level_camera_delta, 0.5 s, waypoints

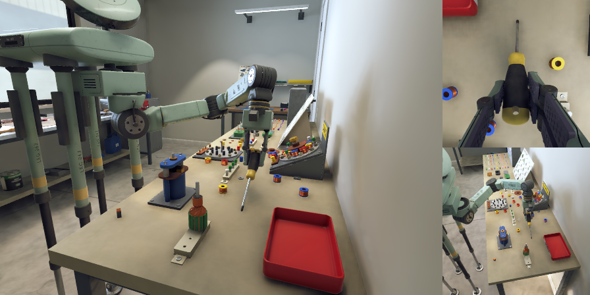R 103 226 696, -7 97 -21, -94 0 33, 32. Base. Camera 331, 0 26 97, 100 -1 0

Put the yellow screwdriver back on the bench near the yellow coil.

R509568526521500494495 B500500500
